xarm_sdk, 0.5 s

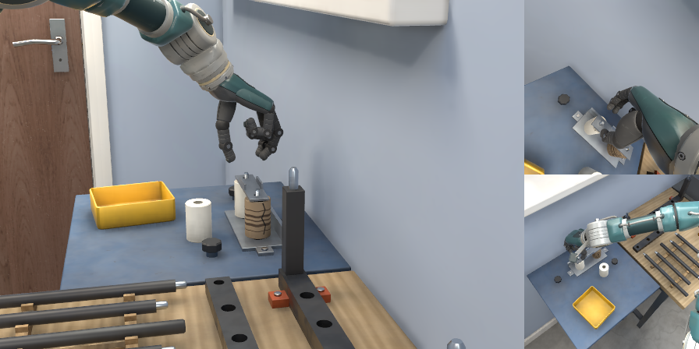R 563 -304 918, 0 1 -100, 99 -14 0, 40, tips 15 20 124, 23 75 125, 7 74 125, -10 40 66, -21 40 59. Base. Camera 10 -1204 1197, 52 80 -29, 84 -54 0
arm.set_servo_cartesian([563.3, -303.8, 918.2, -179.7, -0.4, 81.8])
arm.set_gripper_position(353)
arm.move_thumb(15.0, 19.6, 124.0)
arm.move_index(23.3, 74.6, 124.9)
arm.move_middle(6.7, 74.3, 124.9)
arm.move_ring(-9.8, 40.0, 66.0)
arm.move_little(-21.1, 39.5, 59.3)
base.move(0.0, 0.0, 0.0)

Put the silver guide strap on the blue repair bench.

arm.set_servo_cartesian([547.1, -348.7, 889.5, -179.3, 0.1, 70.2])
arm.set_gripper_position(354)
arm.move_thumb(15.2, 20.1, 124.0)
arm.move_index(23.3, 74.7, 124.9)
arm.move_ring(-9.9, 40.0, 65.5)
arm.move_little(-20.9, 39.5, 59.4)
